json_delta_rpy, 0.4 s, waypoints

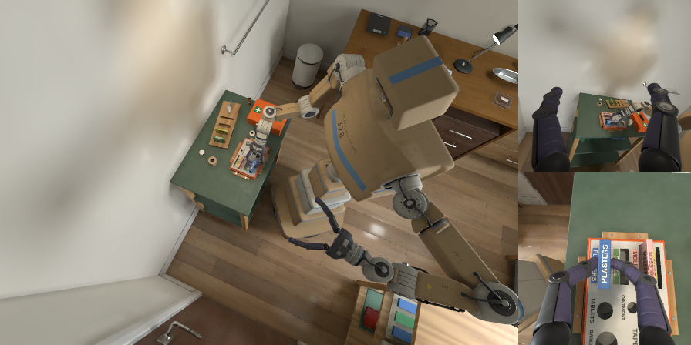R 428 -152 860, 35 47 -81, 80 -60 -1, 13, tips 0 -15 145, 0 14 146. L 358 258 1345, 65 -75 -7, -68 -63 37, 126, tips 0 75 146, 0 -74 147. Base. Camera 550 333 2075, -11 -34 -94, -97 22 4

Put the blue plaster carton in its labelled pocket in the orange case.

{"right": {"position": {"x": -0.1, "y": -0.1, "z": -3.3}, "grip": 0.00, "thumb": {"thumb_x": 0.0, "thumb_y": 7.7, "thumb_z": -2.9}, "index": {"index_x": 0.0, "index_y": -11.5, "index_z": -4.1}}, "left": {"position": {"x": 0.2, "y": -0.1, "z": 0.0}}, "base": {"forward": 0.1, "left": -0.2, "turn_left": 0.0}}
